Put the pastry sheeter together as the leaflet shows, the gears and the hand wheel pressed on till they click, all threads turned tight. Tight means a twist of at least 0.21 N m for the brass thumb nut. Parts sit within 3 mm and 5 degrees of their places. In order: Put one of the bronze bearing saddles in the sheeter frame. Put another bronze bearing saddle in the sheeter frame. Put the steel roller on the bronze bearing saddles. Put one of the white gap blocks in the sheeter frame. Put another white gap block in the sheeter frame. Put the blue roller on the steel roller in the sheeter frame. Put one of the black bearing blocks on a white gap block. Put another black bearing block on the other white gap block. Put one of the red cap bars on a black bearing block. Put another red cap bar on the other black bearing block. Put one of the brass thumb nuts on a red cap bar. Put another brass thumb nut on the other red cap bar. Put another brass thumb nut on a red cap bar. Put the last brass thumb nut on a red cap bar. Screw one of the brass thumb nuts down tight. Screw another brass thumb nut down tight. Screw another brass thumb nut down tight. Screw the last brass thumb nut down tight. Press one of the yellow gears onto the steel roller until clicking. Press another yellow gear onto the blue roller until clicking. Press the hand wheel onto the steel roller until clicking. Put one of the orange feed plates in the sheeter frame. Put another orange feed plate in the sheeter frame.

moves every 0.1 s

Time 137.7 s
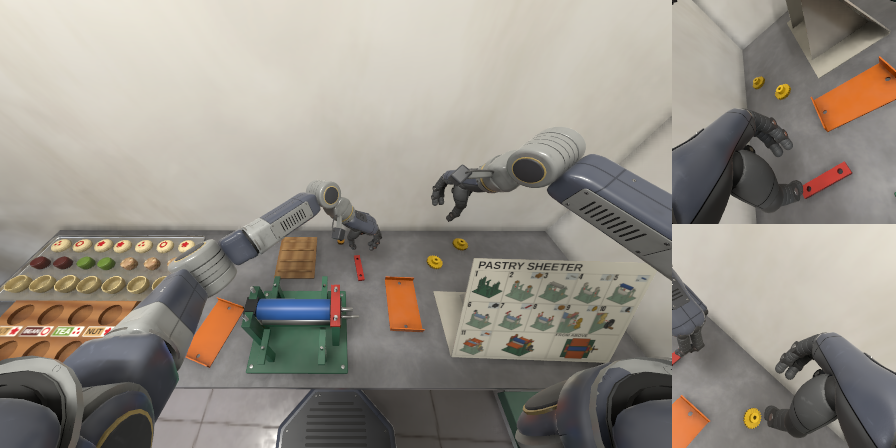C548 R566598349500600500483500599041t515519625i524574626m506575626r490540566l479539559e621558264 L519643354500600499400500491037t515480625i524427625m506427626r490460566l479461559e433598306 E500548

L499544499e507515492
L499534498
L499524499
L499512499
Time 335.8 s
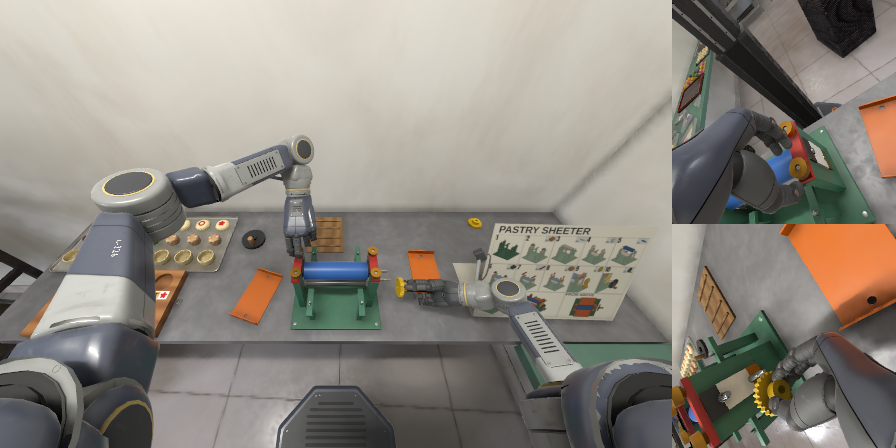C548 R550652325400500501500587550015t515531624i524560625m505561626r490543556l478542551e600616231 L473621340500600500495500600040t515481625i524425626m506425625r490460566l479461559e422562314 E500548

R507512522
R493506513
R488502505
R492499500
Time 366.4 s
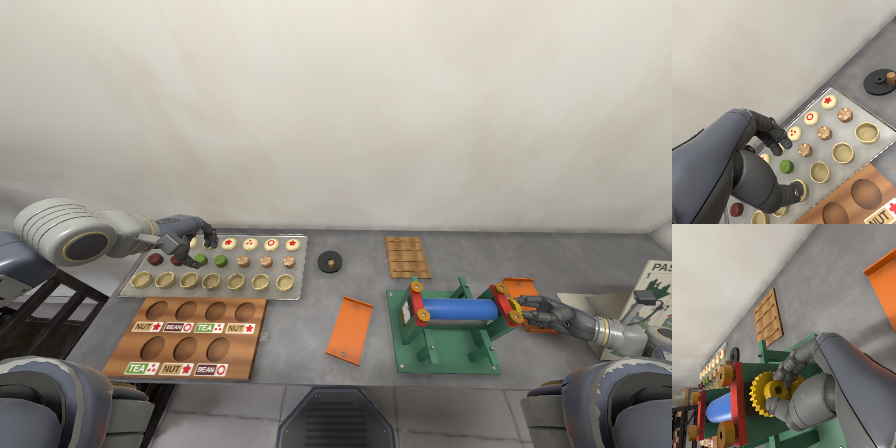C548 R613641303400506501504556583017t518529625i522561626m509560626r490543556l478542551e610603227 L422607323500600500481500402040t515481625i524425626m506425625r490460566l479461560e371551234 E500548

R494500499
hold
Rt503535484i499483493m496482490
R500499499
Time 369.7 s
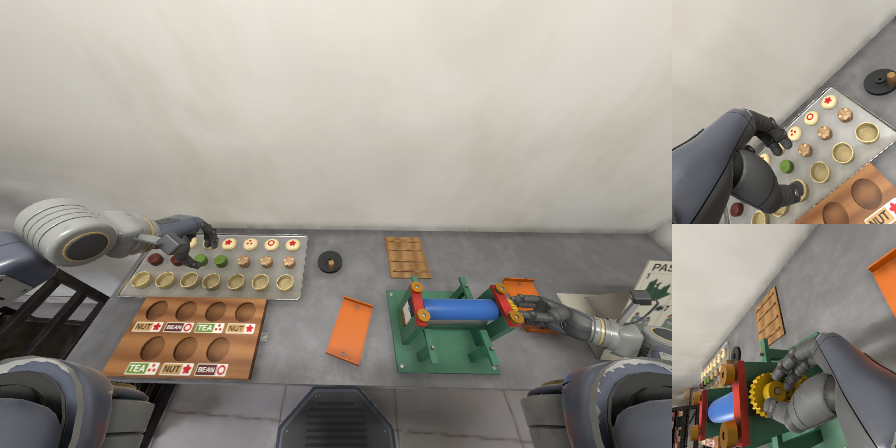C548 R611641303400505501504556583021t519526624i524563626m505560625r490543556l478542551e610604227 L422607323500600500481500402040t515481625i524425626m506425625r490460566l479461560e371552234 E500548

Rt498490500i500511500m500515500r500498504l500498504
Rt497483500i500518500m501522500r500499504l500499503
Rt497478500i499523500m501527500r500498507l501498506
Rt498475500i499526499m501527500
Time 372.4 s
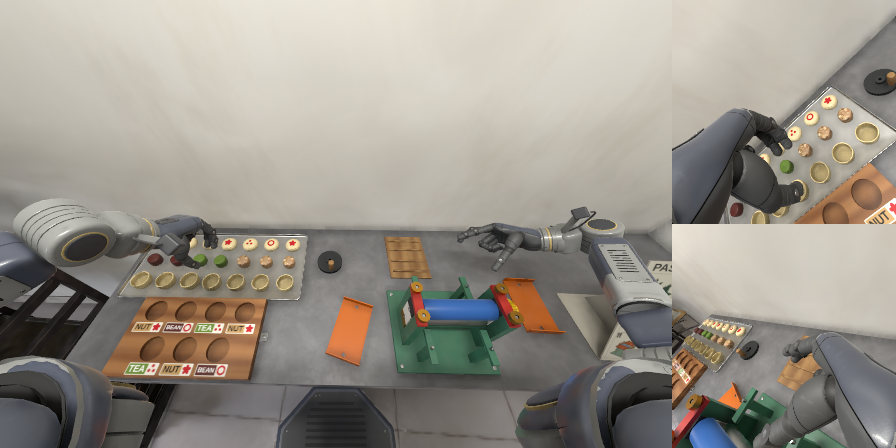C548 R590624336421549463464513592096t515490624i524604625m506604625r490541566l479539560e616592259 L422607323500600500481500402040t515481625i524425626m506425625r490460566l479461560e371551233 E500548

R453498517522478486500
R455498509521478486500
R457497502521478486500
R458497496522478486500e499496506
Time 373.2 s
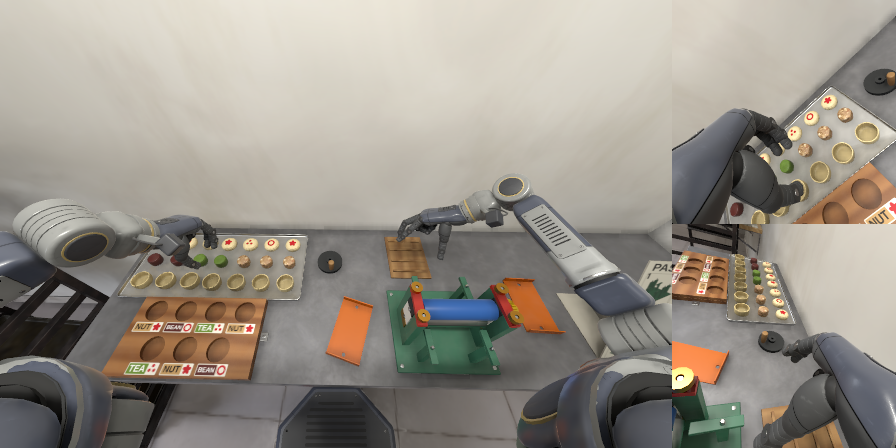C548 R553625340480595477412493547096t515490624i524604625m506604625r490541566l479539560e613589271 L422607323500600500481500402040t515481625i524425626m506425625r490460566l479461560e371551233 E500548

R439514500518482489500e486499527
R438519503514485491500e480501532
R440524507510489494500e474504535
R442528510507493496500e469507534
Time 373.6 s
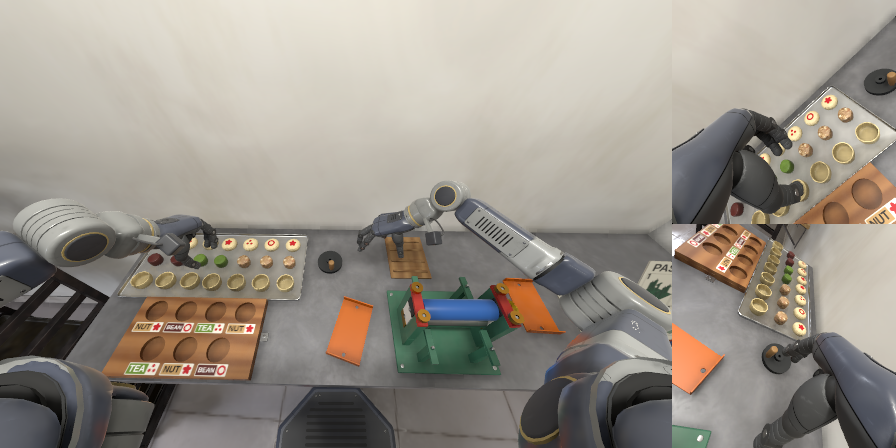C548 R530632342496600494403498526096t515490624i524604625m506604625r490541566l479539560e605589284 L422607323500600500481500402040t515481625i524425626m506425625r490460566l479461560e371551233 E500548

R443530512504497498500e464509532
R445531513502499499500e460510530
R446532514e457510527
R448532515e454510524
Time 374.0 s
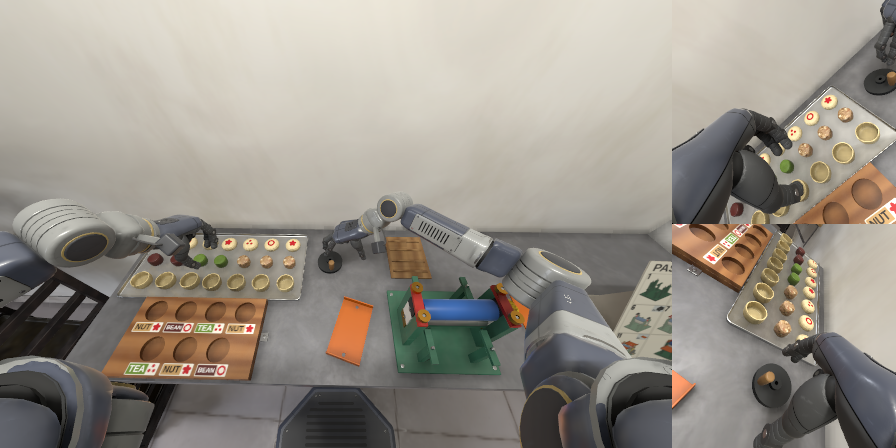C548 R502647349500600499402501520096t515490624i524604625m506604625r490541566l479539560e588593298 L423607323500600500481500402040t515481625i524425626m506425625r490460566l479461560e371551233 E500548

R455529515501500500500e456509518
R467526515e461507513
R492518518
R515513521
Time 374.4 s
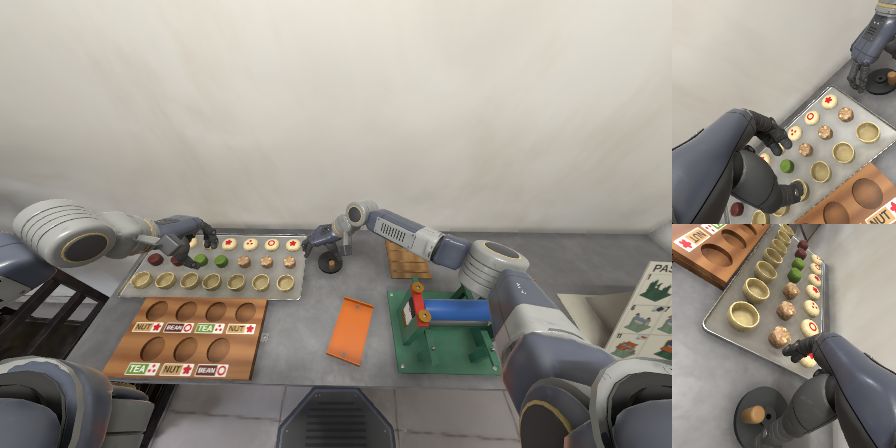C548 R489658356501600500402501519096t515490624i524604625m506604625r490541566l479539560e573596304 L423607323500600500481500402040t515481625i524425626m506425625r490460566l479461560e372551233 E500548

R521513516
R515514509
R508509503
hold
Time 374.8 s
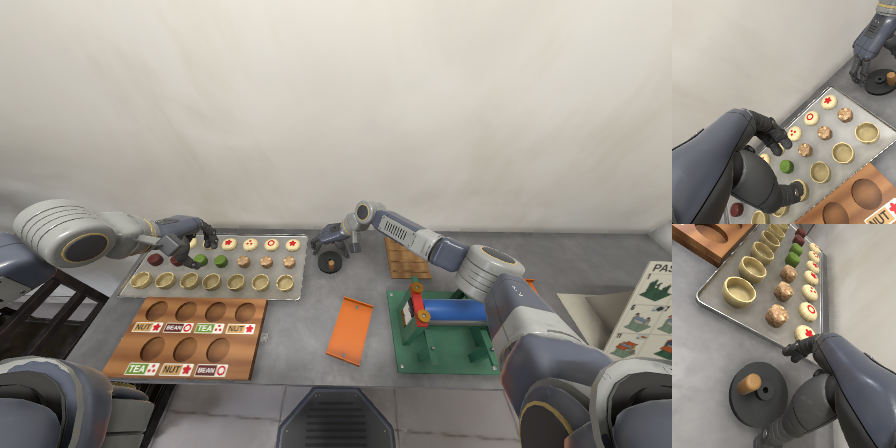C548 R494663361500600500402500520096t515490624i524604625m506604625r490541566l479539560e571598303 L423607323500600500481500402040t515481625i524425626m506425625r490460566l479461560e371551233 E500548

R501500499
hold
hold
hold
R502498500
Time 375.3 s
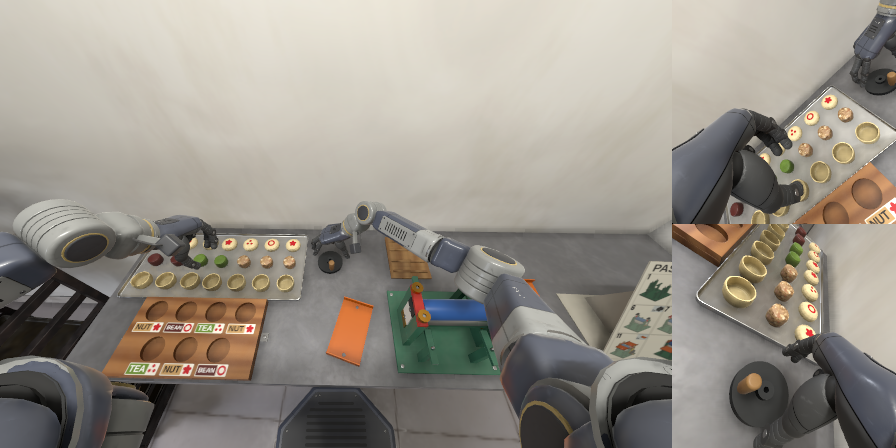C548 R495664361500600500402500520096t515490624i524604625m506604625r490541566l479539560e572598303 L423607323500600500481500402040t515481625i524425626m506425625r490460566l479461560e371552233 E500548

R502498500
hold
hold
R499506497500499500500
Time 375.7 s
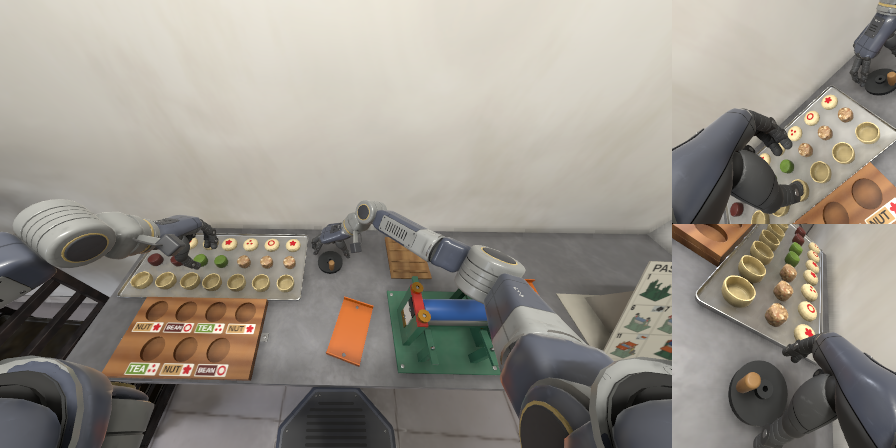C548 R495664361501600500402500520096t515490624i524604625m506604625r490541566l479539560e572598303 L423607323500600500481500402040t515481625i524425626m506425625r490460566l479461560e371552233 E500548

R497513496500498501500
R497518496500498501500
R498519497500498500500
R499517498
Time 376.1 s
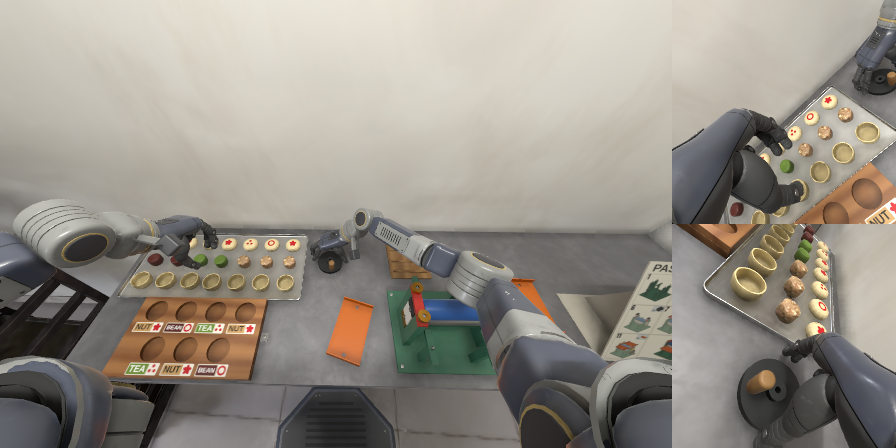C548 R493671360500600500401500517096t515490624i524604625m506604625r490541566l479539560e568601302 L423607323500600500481500402040t515481625i524425626m506425625r490460566l479461560e371552233 E500548

R501513498
R501507498
hold
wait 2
Rt500510501i500492501m500491500
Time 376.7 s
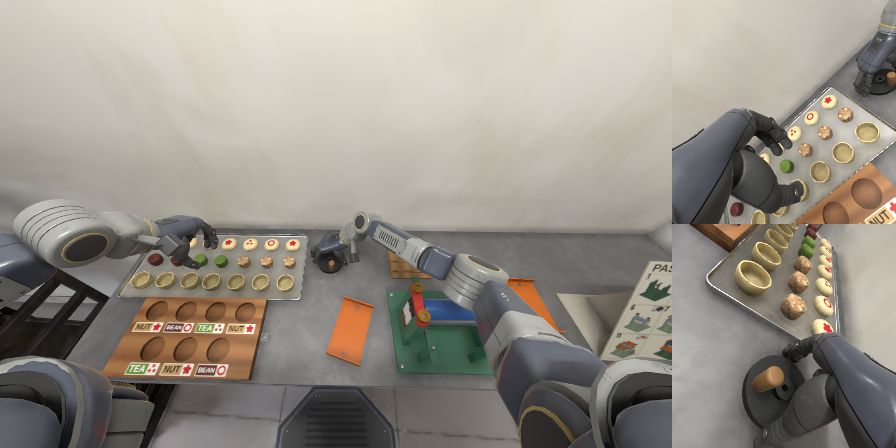C548 R493674360500600500401500517096t515490624i524604625m507604625r490541566l479539560e567603301 L423607323500600500481500402040t515481625i524425626m506425625r490460566l479461560e371552233 E500548

Rt500514501i500488501m500488500
Ri500489500m500488500
Rt500503501i500501500m500498501
Rt501527501i499490502m499489500r500500498l500501498
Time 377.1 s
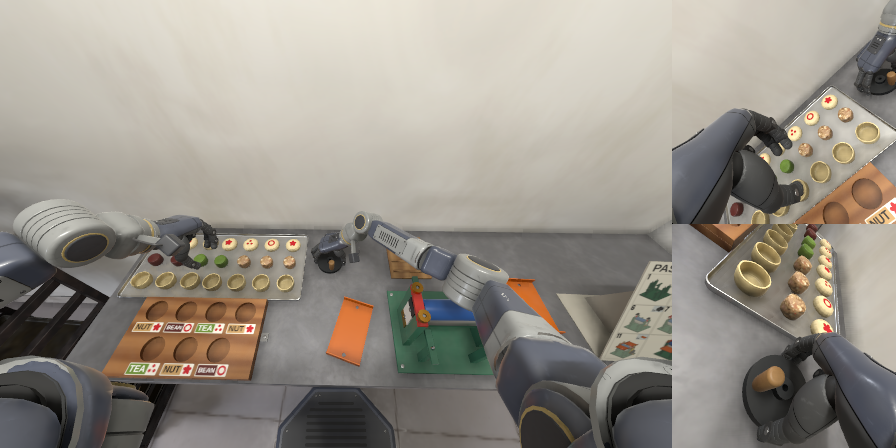C548 R493674360500600500401500517080t515499624i524595625m507595625r490541566l479539560e567603301 L423607323500600500481500402040t515481625i524425626m506425625r490460566l479461560e372552233 E500548

Rt503552493i498476502m499478498r500500497l500500497
Rt505563484i498468499m499470494
Ri498468499m500469494r500500497l501500497
R502495499t505561483i498466498m500468494r500500497e503496503
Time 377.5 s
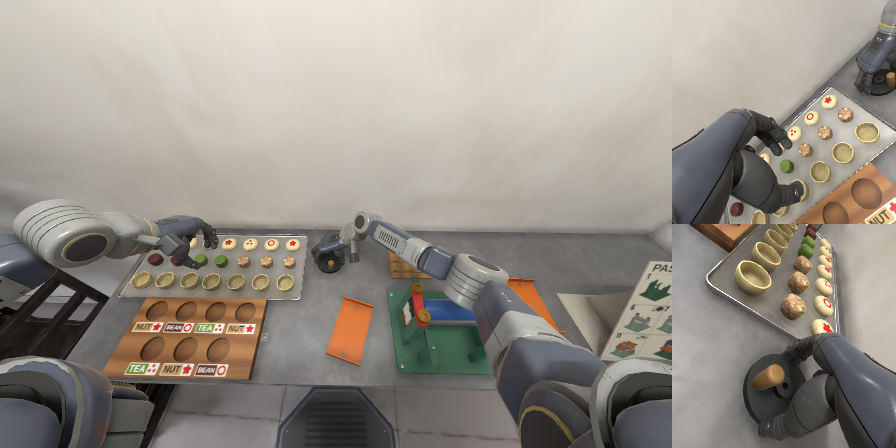C548 R493674360500600500401500517076t515504626i523595626m506595625r490541563l479539557e567603301 L423607323500600500481500402040t515481625i524425626m506425625r490460566l479461560e371552233 E500548

R503485499499501501500l501501498e508492504
R507476499496504502500r500500497l500500498
R514474496492508504500t505561482l500500498
R522474495488512506500
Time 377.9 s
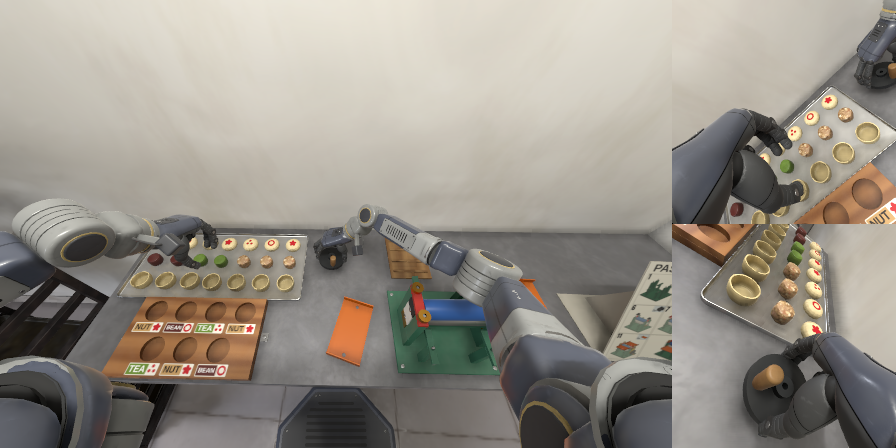C548 R497666359497600494403498523076t515504626i524595626m507595625r490540560l479539554e573600301 L423607323500600500481500402040t515481625i524425626m506425625r490460566l479461560e372551233 E500548

R528474495485515507500r500501497l500501498
R533472494482518508500
R537470493479520509500e528498486
R538469492478521510500e529497483
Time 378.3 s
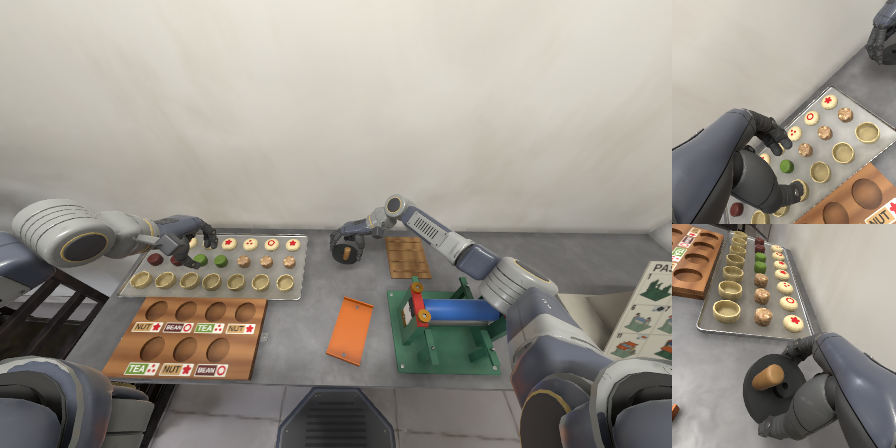C548 R509654356480594471413496549076t515504626i524595626m507595625r491541557l479540552e585600296 L423607323500600500481500402040t515481625i524425626m506425625r490460566l479461560e371551233 E500548

R539469492478522510500r499501499l500501499e529498481
R540469492478522510500e527499479
R540469491478521510500e525499478
R539470491478521510500e523499476
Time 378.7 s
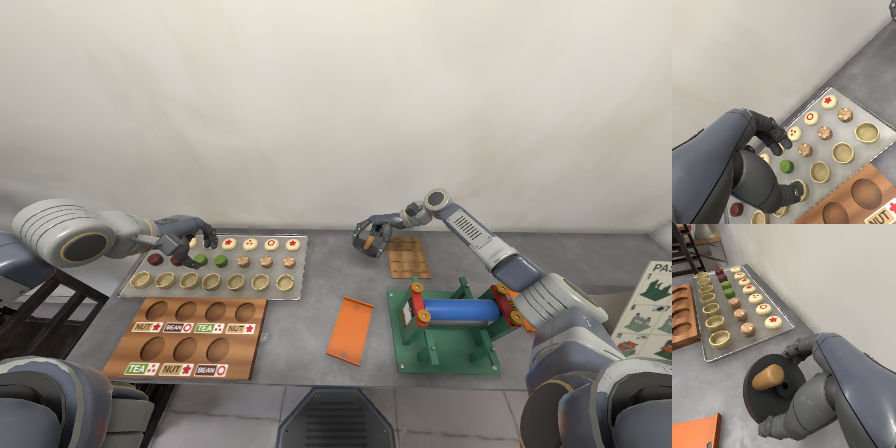C548 R525640352454576454434505575076t515504626i524595626m507595625r490542557l478541551e597599286 L422607323500600500481500402040t515481625i524425626m506425625r490460566l479461560e371551233 E500548

R539470490478522510500e522499475
R539470490478522510500e521499473
R538470490478521510500e520497473
R538470489478521510500e519496473
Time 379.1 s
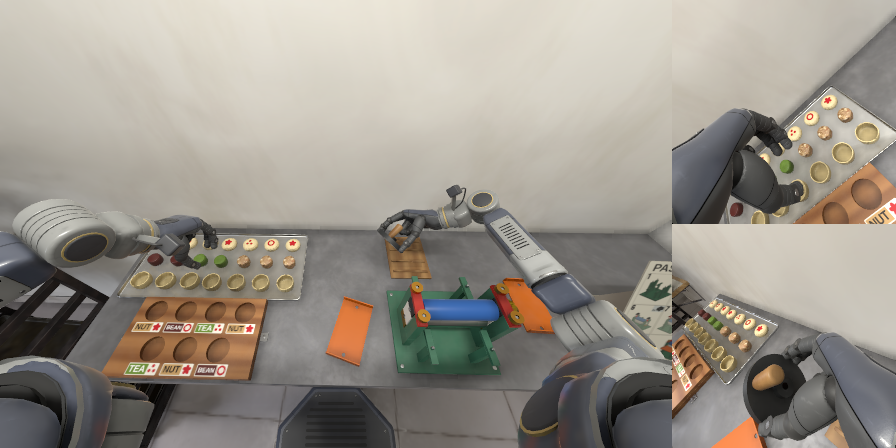C548 R541626348428551453459523588076t515504626i524595626m507595625r490542556l478541551e606599273 L422607323500600500481500402040t515481625i524425626m506425625r490460566l479461560e371551233 E500548

R538470488478521510500e517496471
R538470488478521510500e515495470
R538470488478521510500e515492469
R537471488478521510500e514491470
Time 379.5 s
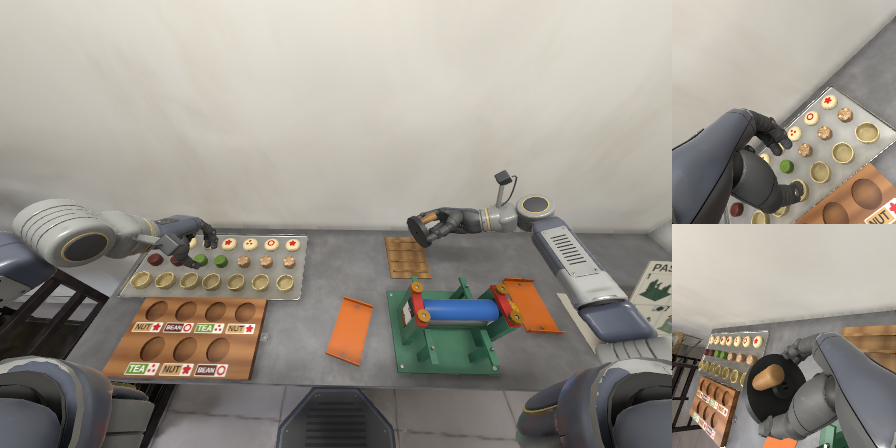C548 R557612344409525468483548586076t515504626i524595626m507595625r490542556l478541551e614596259 L422607323500600500481500402040t515481625i524425626m506425625r490460566l479461560e371551233 E500548

R535471488479521510500e512491471
R531473489481519509500e510490474
R527477490484516508500e508489478
R521482491487512506500
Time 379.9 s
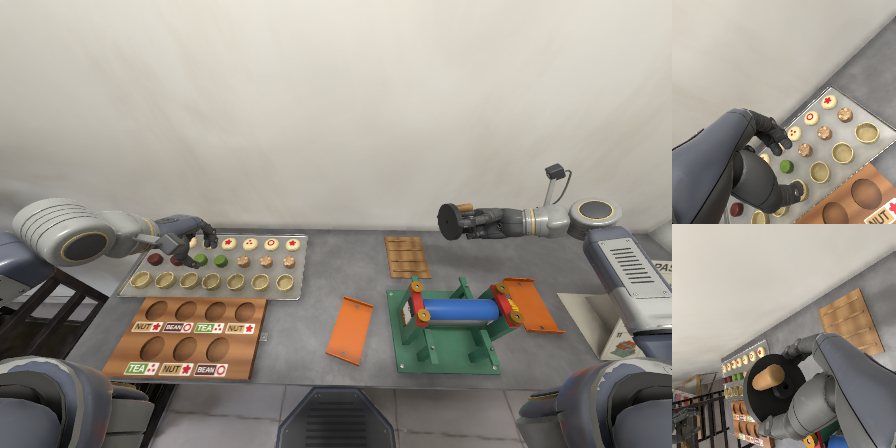C548 R571600340400505492498570572076t515504626i524595626m507595625r490542556l478541551e618592247 L422607323500600500481500402040t515481625i524425626m506425625r490460566l479461560e371551233 E500548

R516486493490509505500
R510490496494506503500
R504495498497503501500
hold
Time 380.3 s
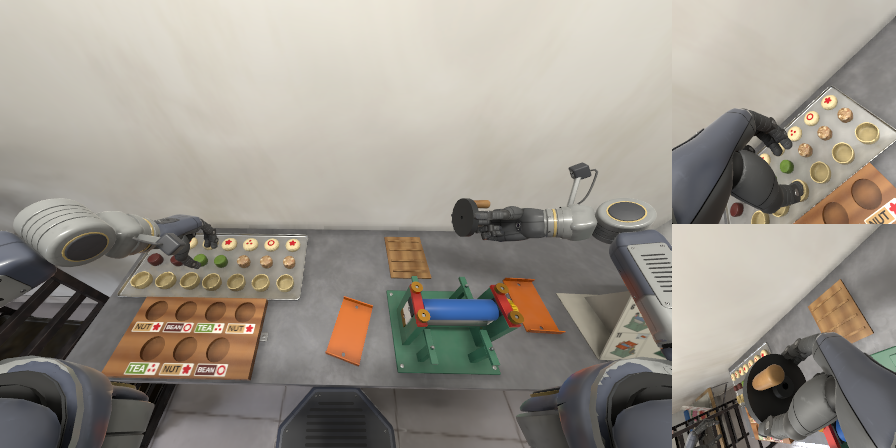C548 R576595339400500501501577564076t515504626i524595626m507595625r490542556l478541551e619590243 L422607323500600500481500402040t515481625i524425626m506425625r490460566l479461560e371551233 E500548

hold
hold
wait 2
R498500498
hold
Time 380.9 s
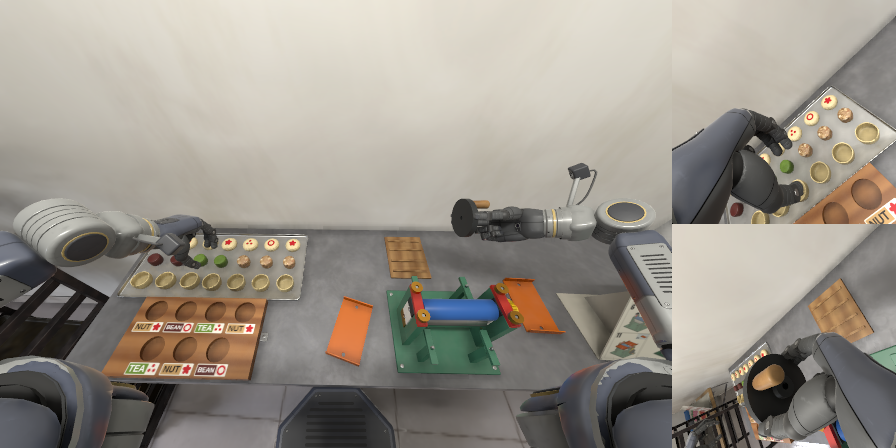C548 R575596339400500501501577564076t515504626i524595626m507595625r490542556l478541551e619590243 L422607323500600500481500402040t515481625i524425626m506425625r490460566l479461560e371551233 E500548

hold
R500499499
hold
B498497500
R500499499 B493490499
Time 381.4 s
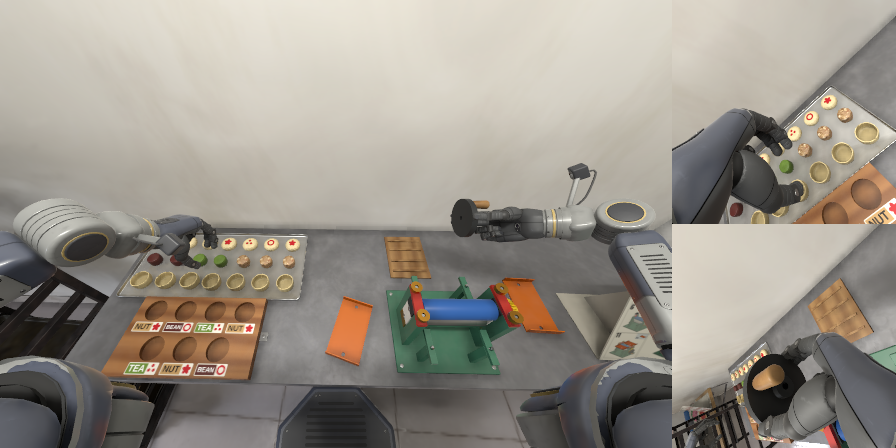C548 R575596339400500501501577564076t515504626i524595626m507595625r490542556l478541551e620590243 L423607323500600500481500402040t515481625i524425626m506425625r490460566l479461560e371551233 E500548

B485479499
B477469498
R507499495501500501500 B471461498
B466455497
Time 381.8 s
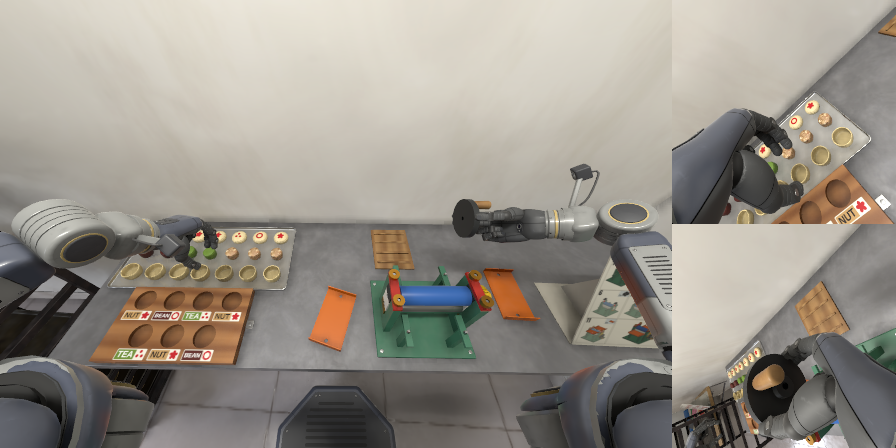C548 R576595338400500501501577564076t515504626i524595626m507595625r490542556l478541551e620590242 L423607322501600500481500402040t515481625i524425626m506425625r490460566l479461560e372551232 E500548

B464451497
R498500500 B463450497
B465452497
B467456497
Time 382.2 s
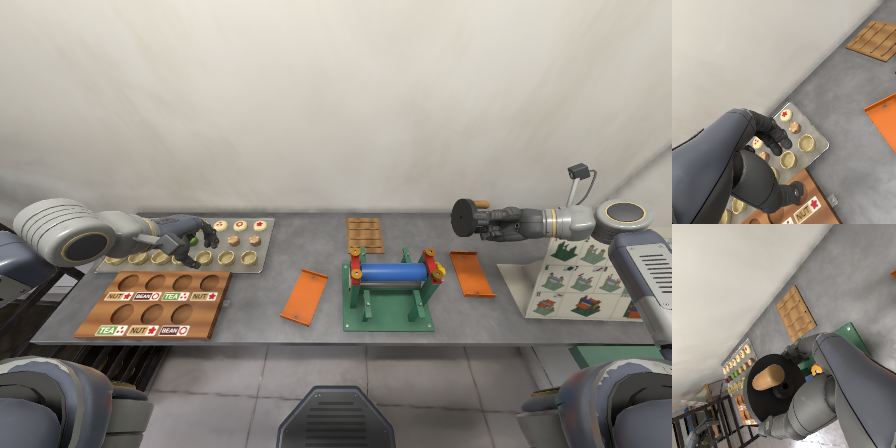C548 R575596339400500501501577564076t515504626i524595626m507595625r490542556l478541551e616590246 L422607323500600500481500402040t515481625i524425626m506425625r490460566l479461560e368551235 E500548

B472463498
B478471498
B486481499
B494491500
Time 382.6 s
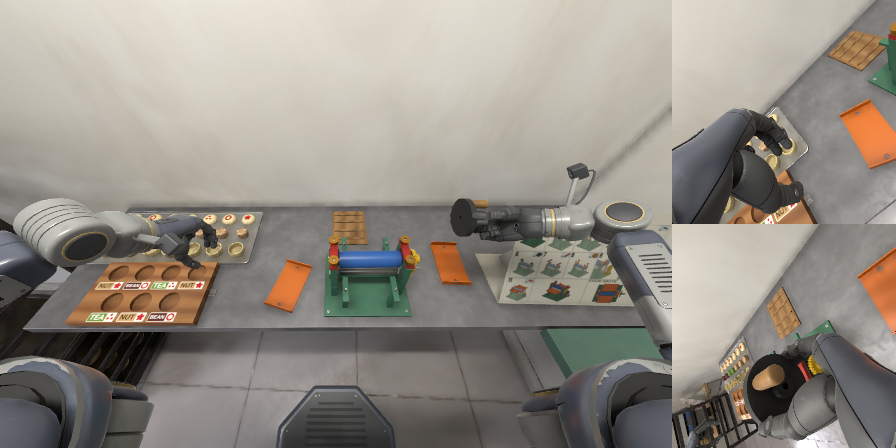C548 R574595339400499501500576564076t515504626i524595626m507595625r490542556l478541551e617590245 L422607324500600501481500402040t515481625i524425626m506425625r490460566l479461560e369552235 E500548

hold
hold
hold
hold
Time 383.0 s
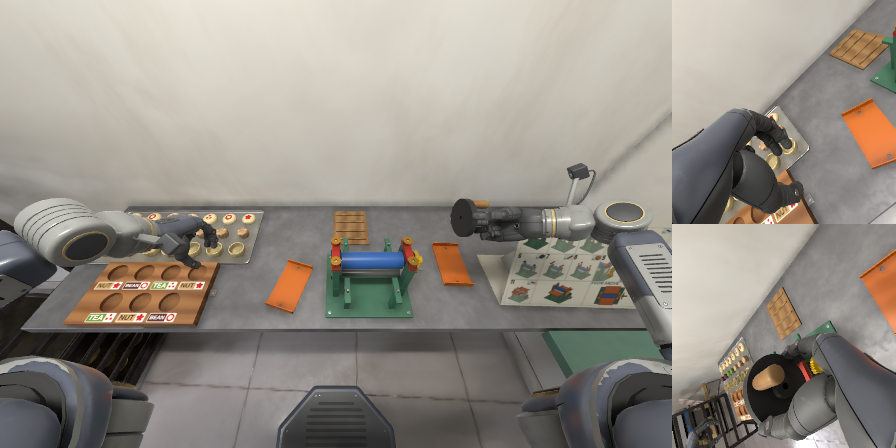C548 R575596339400500501501577564076t515504626i524595626m507595625r490542556l478541551e620590243 L423607323500600500481500402040t515481625i524425626m506425625r490460566l479461560e372551233 E500548

hold
Rt506560483m498467494r500501499
hold
hold
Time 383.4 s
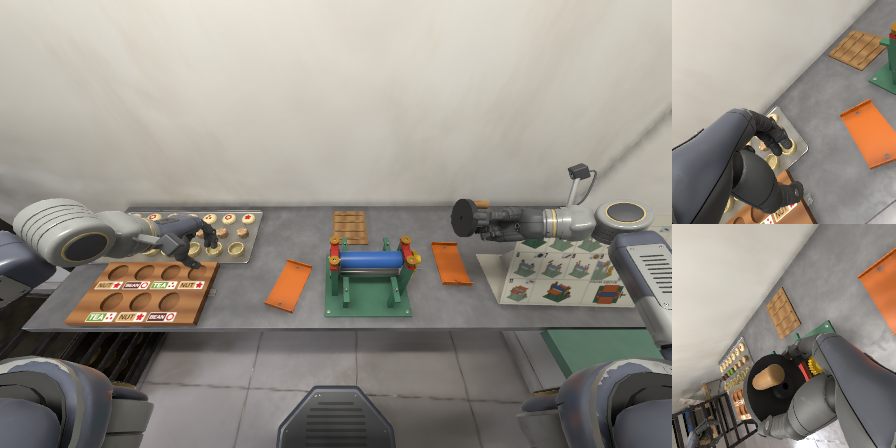C548 R575596339400500501501577564076t516504626i523595626m505594625r490543556l478541551e619590243 L422607323500600500481500402040t515481625i524425626m506425625r490460566l479461560e371551234 E500548

R499509500
R500519499
R500529498
R500536498e493515499
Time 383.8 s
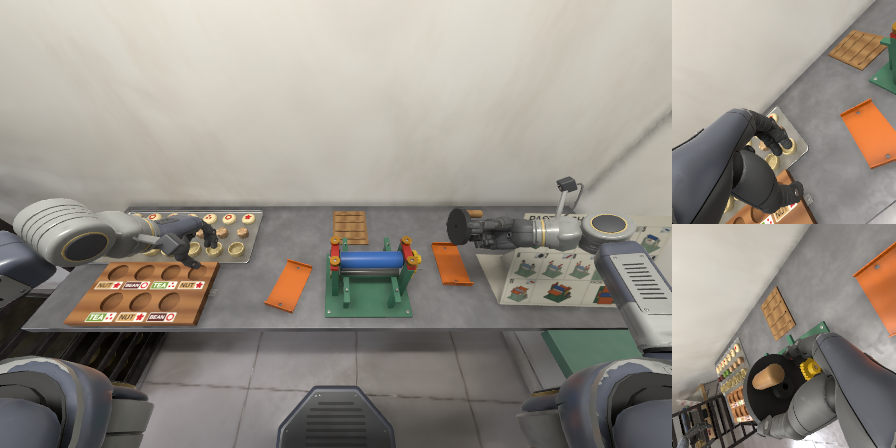C548 R575603339400500501501577564076t517504626i523595626m505594625r490543556l478541551e617594243 L422607323500600500481500402040t515481625i524425626m506425625r490460566l479461560e371551233 E500548

R500544499e491516500
R500551499500500499500e489519501
R499556499t503560483i499466498m500468494e487520504
R500557499e487520506
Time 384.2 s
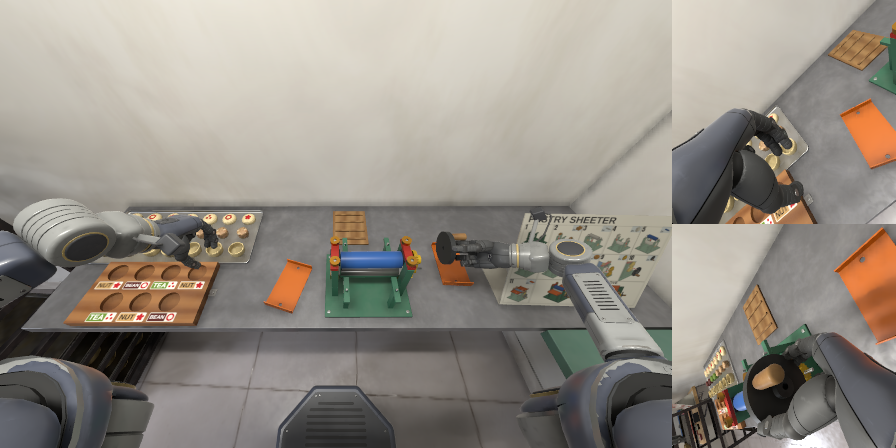C548 R575625339400500501501577564076t516504626i523595626m505594625r490543556l478541551e612602243 L422607323500600500481500402040t515481625i524425626m506425625r490460566l479461560e371551233 E500548

R500554499e487517508
R499550499499500499500e488515510
R498542499e489512510
R496534499e491510508
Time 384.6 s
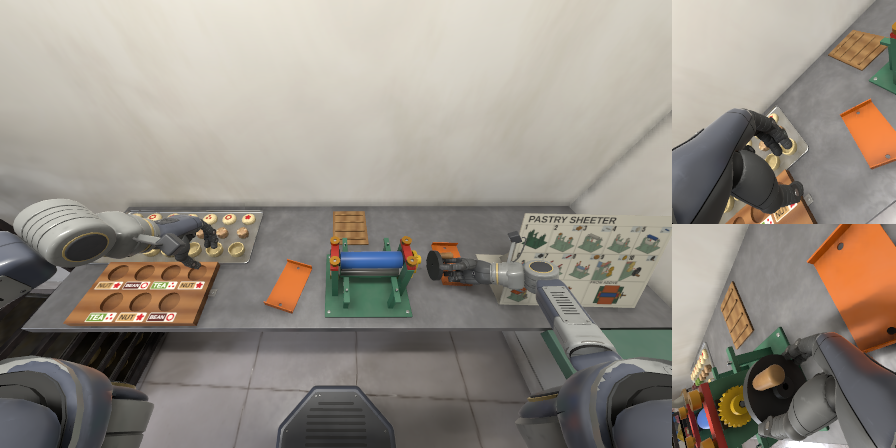C548 R575650339400500501501577564076t515504626i523595626m505594625r490543556l478541551e607609247 L422607323500600500481500402040t515481625i524425626m506425625r490460566l479461560e371552233 E500548

R490521500
R485509499
R488502499
hold
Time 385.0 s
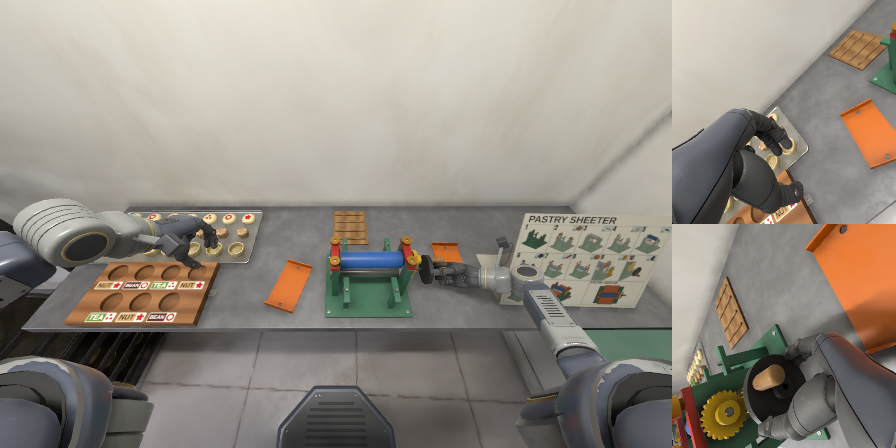C548 R571654339400501501501577564076t515504626i523595626m505594625r490543556l478541551e604612247 L422607323500600500481500402040t515481625i524425626m506425625r490460566l479461560e371551233 E500548

hold
hold
R499498499
R496498499t503560483m500468494
R495499499
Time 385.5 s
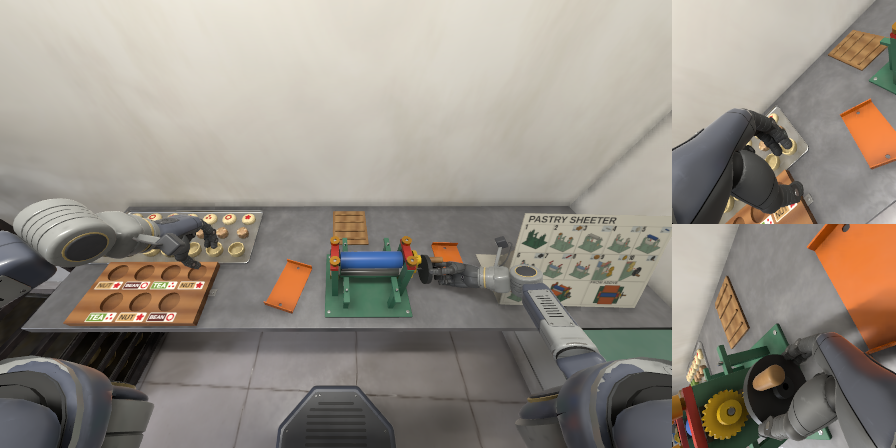C548 R569654339400501501501577563076t514504625i523595626m506594625r490543556l478541551e604612247 L422607323500600500481500402040t515481625i524425626m506425625r490460566l479461560e371551233 E500548

R495499499
R494499499
R494499499
R493499498
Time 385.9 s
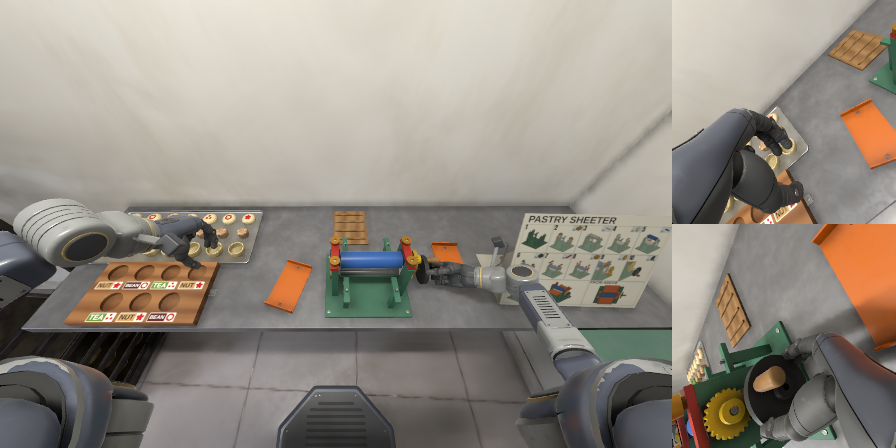C548 R567654339400501501501577563076t512503625i524594626m506594625r490543556l478541551e604613246 L422607323500600500481500402040t515481625i524425626m506425625r490460566l479461560e371551233 E500548

R493499499
hold
Rt507560483
hold
hold
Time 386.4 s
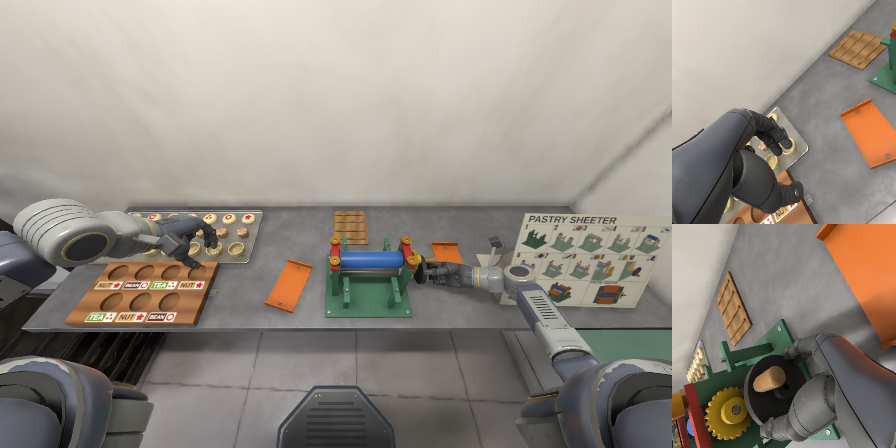C548 R566654339400501501501577564076t513503625i524594626m506594625r490543556l478541551e603614246 L422607323500600500481500402040t515481625i524425626m506425625r490460566l479461560e371551233 E500548

R493499499
R486499499
R484499499t508561483
R485499498e499501498
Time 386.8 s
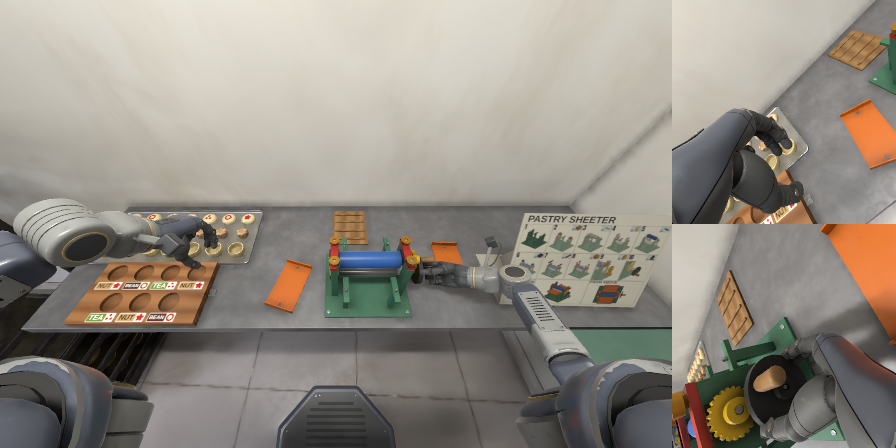C548 R562654340400501502502577564076t513503625i524594626m506594625r490543556l478541551e601615245 L422607323500600500481500402040t515481625i524425626m506425625r490460566l479461560e370551233 E500548

R480499498e499501499
R477499498t507562482i498468498m499469494
R477499498
hold
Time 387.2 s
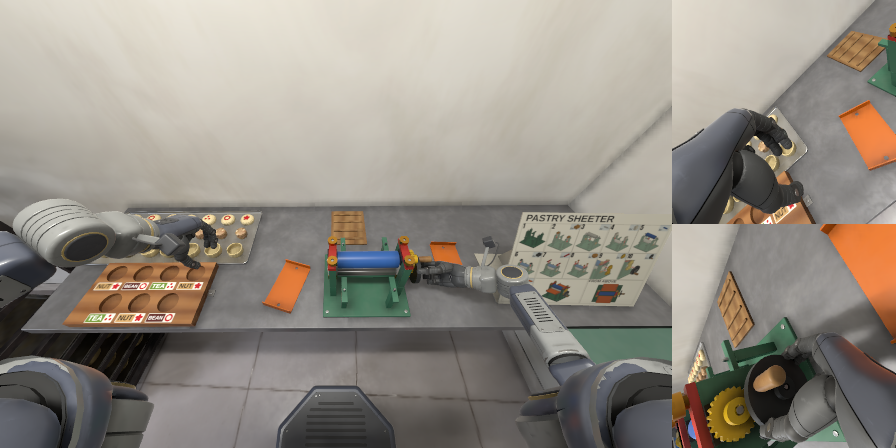C548 R560654340400501503503577564076t513503625i524594626m506594625r490543556l478541551e600614245 L422607323500600500481500402040t515481625i524425626m506425625r490460566l479461560e369552233 E500548

hold
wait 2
R478498497
hold
hold
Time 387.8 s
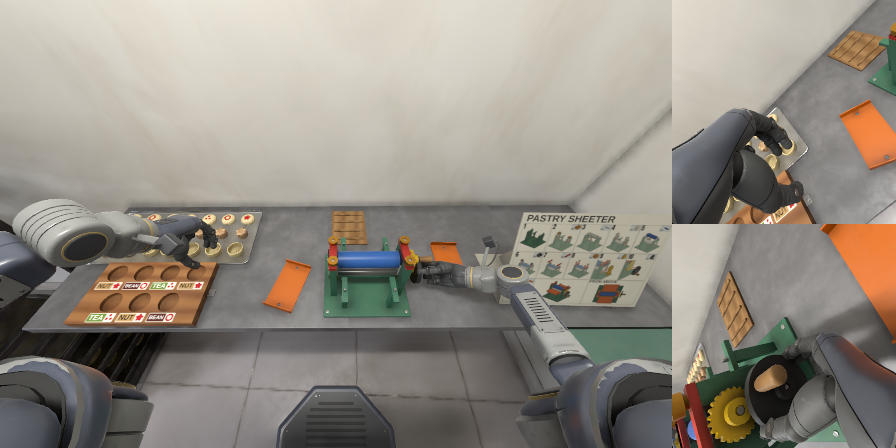C548 R560654340400501503503577564076t513503625i524594626m506594625r490543556l478541551e600614245 L421607323500600500481500402040t515481625i524425626m506425625r490460566l479461560e369552233 E500548

R487499497
R495499497
R502499498
R507499498
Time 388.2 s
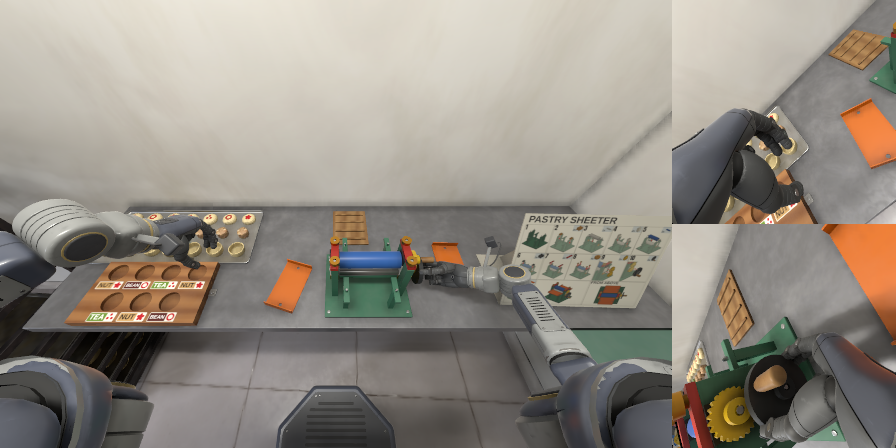C548 R563654339400501502502577563076t513503625i524594626m506594625r490543556l478541551e602614245 L422607323500600500482500402040t515481625i524425626m506425625r490460566l479461560e371552233 E500548

R507499498
hold
hold
R503499499
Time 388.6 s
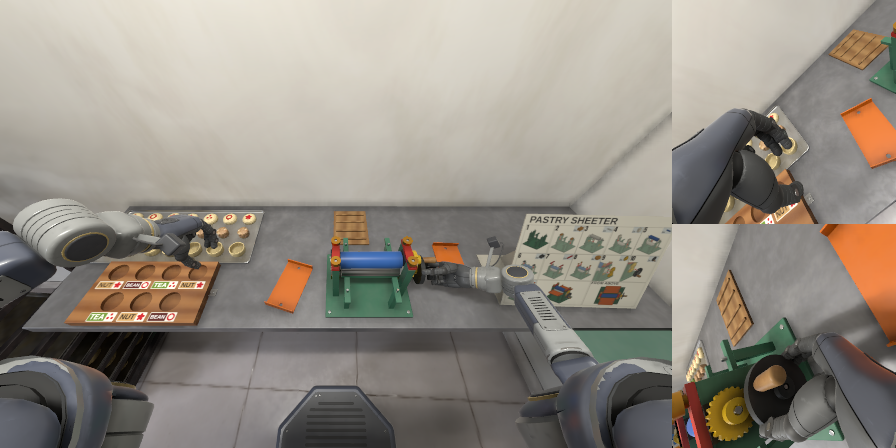C548 R564654339400501501502577564076t514503625i524594626m506594625r490543556l478541551e603614245 L423607323500600500481500402040t515481625i524425626m506425625r490460566l479461560e371551233 E500548

Rt504548491i498476500m500476497
Rt501517500i500492501m500492500
Rt500499500i500501500m500501500
Rt500498500i500502500m500502500
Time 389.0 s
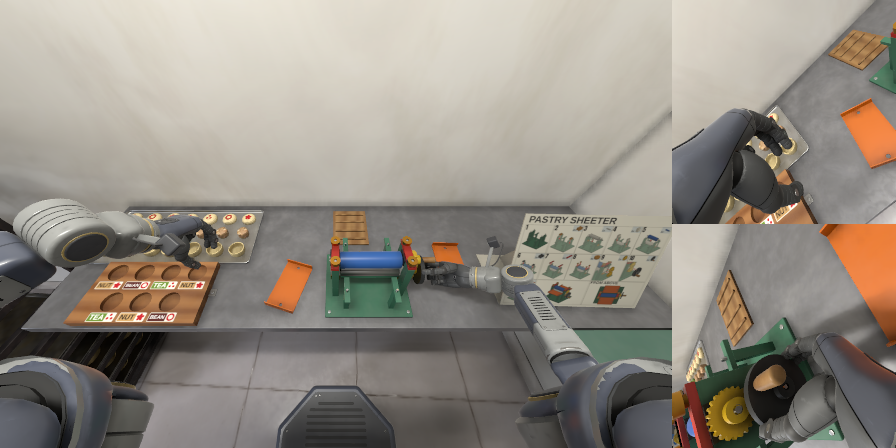C548 R564653339400501501502577564080t514501625i524596626m506596625r490543556l478541551e603614245 L423607323500600500481500402040t515481625i524425626m506425625r490460566l479461560e371551233 E500548

Rt500497500i500502500m500502500
Rt500496500i500503500m500503500
Rt501492499i500506499m500508500r500500503l500500503
Rt501492499i500506499m500507500r500499504l500499503
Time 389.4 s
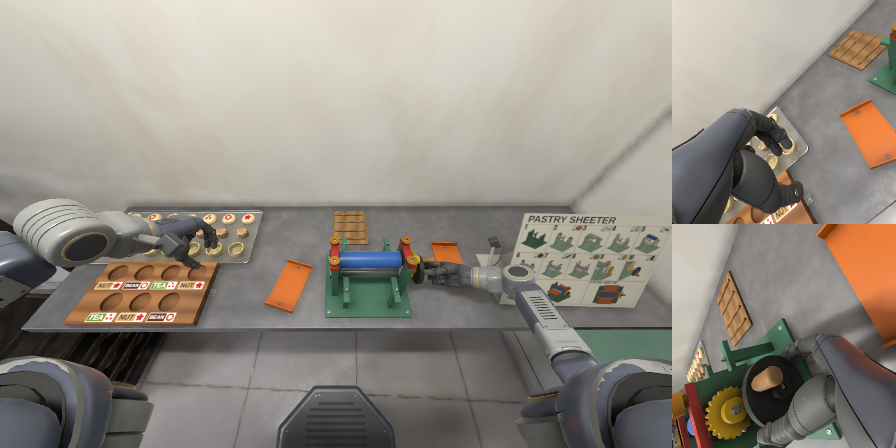C548 R565653339400501501502577564092t514495625i524602625m506602625r490543557l478541552e603614246 L422607323500600500481500402040t515481625i524425626m506425625r490460566l479461560e371551233 E500548

Rt501494499i500503500m500504500r500498507l501498506
Rt501497499r500499504l500499504
Rr500501503l500500503
Rt500499500r500500502l500500502
Rr500500502
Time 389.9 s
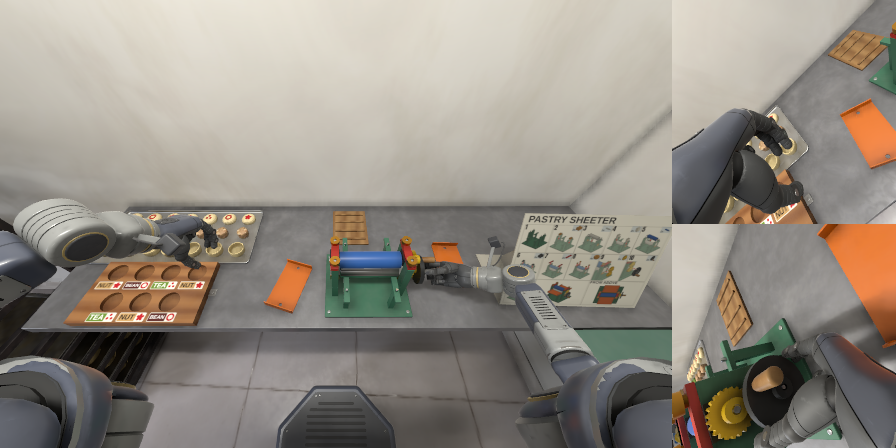C548 R565653339400501501501577564096t515490624i524602626m506604625r490542564l478540558e603614246 L422607323500600500481500402040t515481625i524425626m506425625r490460566l479461560e371551233 E500548

Rt500499500i500502499
Rr500499501l500500501
Rr500499501
R502499499
R508499499r500499501l501499501
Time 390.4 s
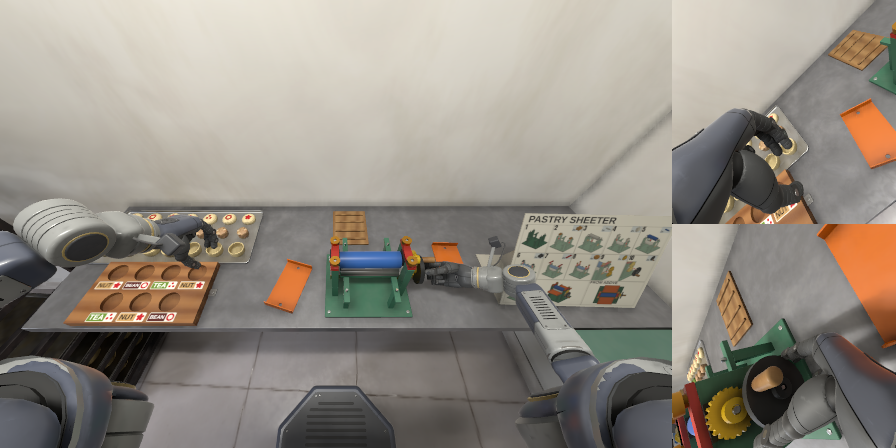C548 R566653339400501501501577564096t515490624i523599626m506604625r490540565l478540559e603614246 L422607323500600500481500402040t515481625i524425626m506425625r490460566l479461560e371551233 E500548

R516500499r500500501
R525500499e507492507
R532499499e509489510
R537499499e509489513
